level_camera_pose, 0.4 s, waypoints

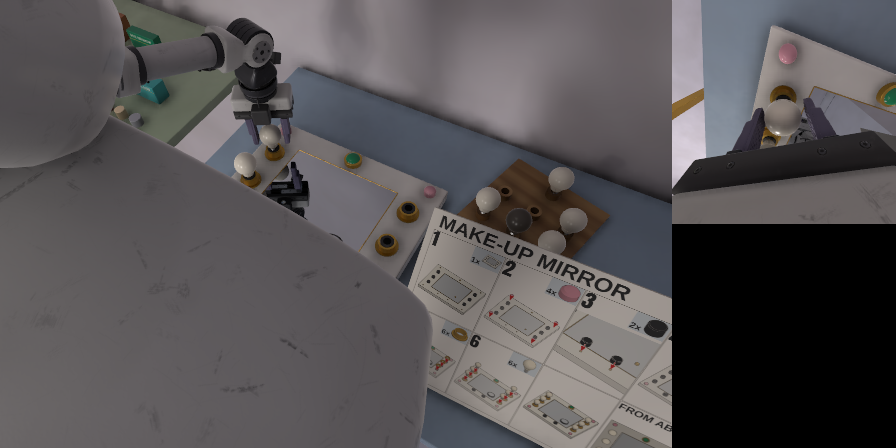R -174 703 686, 0 100 1, 100 0 -1, 54. Base. Camera 787, -5 83 55, 100 6 0
R456676421500600501600500499054 B500500500

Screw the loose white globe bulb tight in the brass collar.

R456676421500600501562500578054
